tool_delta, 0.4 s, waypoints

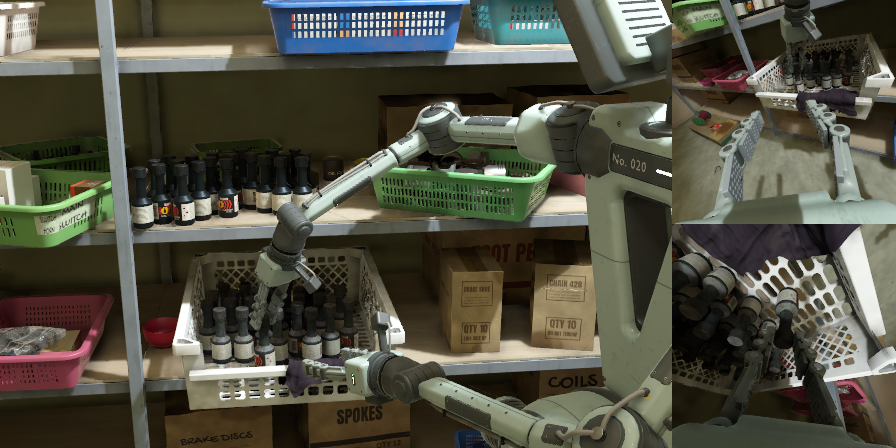R -157 658 1628, -29 91 30, -72 0 -70, 27. L -20 613 1313, -53 24 81, 84 0 55, 66. Camera 808, 0 27 96, 100 2 0

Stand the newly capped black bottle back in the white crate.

R505498515500500500494 L500500500500500500500
